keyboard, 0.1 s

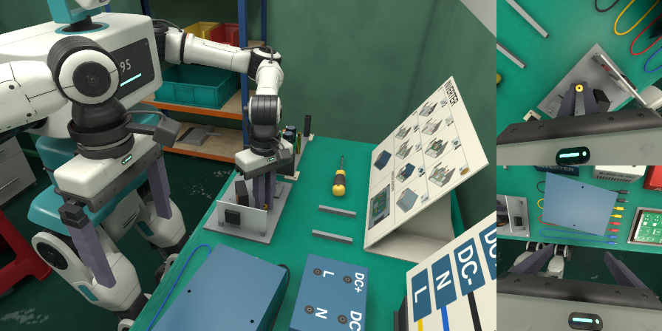R -175 372 345, 0 100 0, -37 0 -93, 128. L 25 554 623, 0 100 0, -84 0 -54, 17. Base. Camera 579, -1 57 82, 100 3 0

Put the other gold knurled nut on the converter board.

L> r3 q1 x8
